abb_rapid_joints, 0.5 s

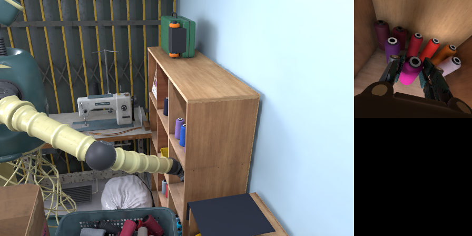R joints 75 34 69 76 10 34 98, 1001 -210 113, 82 6 -56, 7 -100 0, 43. Torso joints 726. Base. Camera 613 -1480 1108, 16 89 -42, 99 -17 2
MoveAbsJ [74.9,34.4,68.7,75.6,9.5,34.3,97.7], vmax, fine, tool0;
g_MoveTo 43.2;
Set_torso [725.7];
Set_base [0.0,0.0,0.0];

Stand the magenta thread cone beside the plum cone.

MoveAbsJ [74.7,29.0,67.9,64.9,13.1,28.7,95.9], vmax, fine, tool0;
g_MoveTo 30.2;
Set_base [-0.1,0.0,0.0];
